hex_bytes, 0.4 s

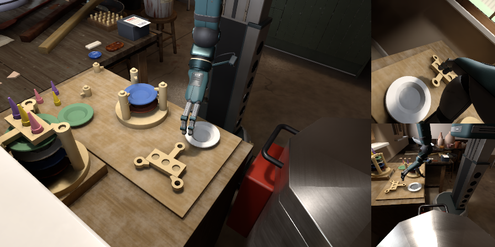R 62 493 533, 8 99 -8, -37 -4 -93, 96, tips 15 -33 110, 21 124 112, 4 125 113. Camera 1294, 4 70 72, 100 -5 0

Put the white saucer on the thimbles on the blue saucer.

8B8825A6381180676D0007FE8278128007D481E8017D181E
